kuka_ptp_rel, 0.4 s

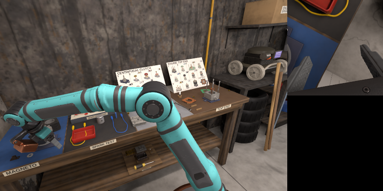R joints -74 22 78 -16 87 -66, 339 742 83, 23 -19 -95, -63 -78 0, 86. Base. Camera -311 360 583, 90 -13 -42, -18 -98 -6

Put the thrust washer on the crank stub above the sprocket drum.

PTP_REL {A1 -1.69, A2 11.34, A3 -17.68, A4 0.22, A5 6.52, A6 -0.08}
